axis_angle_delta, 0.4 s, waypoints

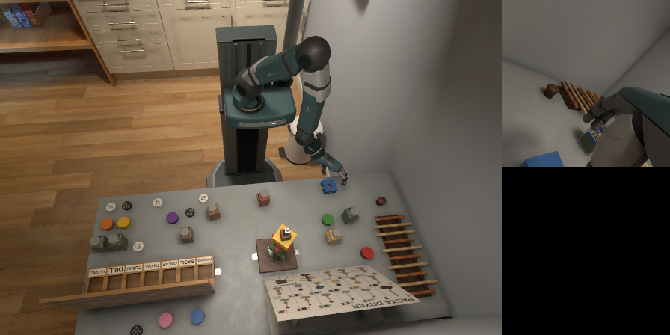R 383 337 99, 22 26 -94, 70 62 34, 78, tips 15 0 124, 21 93 126, 4 93 126. Base. Camera 896 -115 1115, -50 9 -86, 11 99 3

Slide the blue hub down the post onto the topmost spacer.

position: -0.5 0.1 -1.7; rotation: -0.53 -0.60 0.60 28.6; gripper: 7.8; thumb: 0.0 0.0 0.0; index: 0.0 0.0 0.0; middle: 0.0 0.1 0.0
base: 0.0 0.0 0.0
